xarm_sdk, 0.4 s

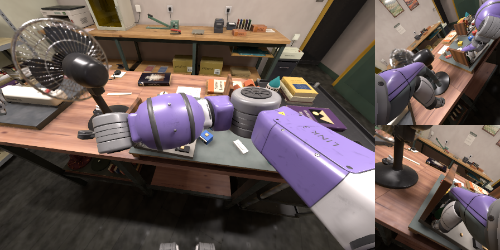R 405 164 79, 3 12 -99, 99 -15 2, 14, tips 14 31 124, 26 60 125, 4 59 125, -10 43 56. L 331 431 283, 0 0 -100, -87 49 0, 29, tips 15 -24 124, 24 -68 125, 6 -70 125, -10 -40 66. Base. Head 0 49. Camera 141 0 465, 66 0 -75, 0 -100 0
right.set_servo_cartesian([404.8, 164.2, 79.5, 179.1, -7.0, 81.7])
right.set_gripper_position(121)
right.move_thumb(13.6, 31.0, 123.9)
right.move_index(26.1, 60.1, 125.3)
right.move_middle(3.6, 59.3, 124.9)
right.move_ring(-10.0, 43.2, 56.1)
left.set_servo_cartesian([330.6, 430.5, 283.0, -179.9, 0.1, -119.1])
left.set_gripper_position(261)
left.move_thumb(15.1, -24.5, 124.4)
left.move_index(23.6, -68.3, 125.3)
left.move_middle(6.0, -69.5, 125.5)
left.move_ring(-9.8, -40.0, 65.9)
base.move(0.0, 0.0, 0.0)
head.move(-0.1, 48.6)

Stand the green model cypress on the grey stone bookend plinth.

right.set_servo_cartesian([404.4, 164.4, 80.8, 179.3, -7.2, 81.8])
right.set_gripper_position(222)
right.move_thumb(14.5, 28.3, 123.9)
right.move_index(24.0, 65.0, 124.9)
right.move_middle(5.7, 67.6, 125.1)
right.move_ring(-10.0, 42.2, 61.2)
left.set_servo_cartesian([330.6, 430.5, 282.5, -179.9, 0.1, -119.1])
left.set_gripper_position(260)
left.move_thumb(14.9, -24.2, 124.4)
left.move_index(24.0, -68.6, 125.3)
left.move_middle(5.9, -70.3, 125.5)
left.move_ring(-9.8, -40.0, 66.0)
base.move(0.0, -0.1, 0.0)
